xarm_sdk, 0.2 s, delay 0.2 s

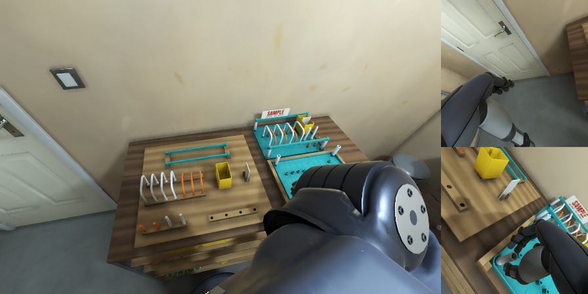R 140 -491 101, 0 -1 -100, 99 -13 0, 24, tips 15 27 124, 24 66 125, 6 66 125, -10 40 66, -22 39 60. L 392 317 430, 0 0 -100, -100 0 0, 96, tips 15 12 123, 21 -106 124, 4 -106 125, -13 -107 122, -28 -104 102. Base. Head -41 49. Camera 109 -52 759, 50 -44 -75, -66 -75 0
right.set_servo_cartesian([140.0, -491.5, 100.8, 179.8, 0.5, 82.5])
right.set_gripper_position(215)
right.move_thumb(15.1, 27.1, 124.4)
right.move_index(23.9, 66.4, 125.2)
right.move_middle(6.2, 66.4, 125.2)
right.move_ring(-10.3, 39.8, 65.9)
right.move_little(-21.7, 39.2, 59.7)
left.set_servo_cartesian([392.3, 317.2, 429.6, 180.0, 0.0, -90.0])
left.set_gripper_position(850)
left.move_thumb(15.0, 12.0, 123.1)
left.move_index(21.1, -105.7, 124.2)
left.move_middle(4.0, -106.2, 125.3)
left.move_ring(-12.6, -106.9, 121.5)
left.move_little(-28.2, -104.4, 102.2)
base.move(0.0, 0.0, 0.0)
head.move(-41.3, 48.7)

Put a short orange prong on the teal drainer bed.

right.set_servo_cartesian([171.3, -482.1, 134.1, 179.4, 0.1, 83.2])
right.set_gripper_position(25)
right.move_thumb(16.0, 36.9, 121.8)
right.move_index(22.9, 60.8, 123.7)
right.move_middle(6.2, 61.3, 123.5)
right.move_ring(-10.4, 39.9, 64.4)
right.move_little(-21.0, 39.2, 58.0)
left.set_servo_cartesian([392.2, 317.4, 429.5, 180.0, 0.0, -90.0])
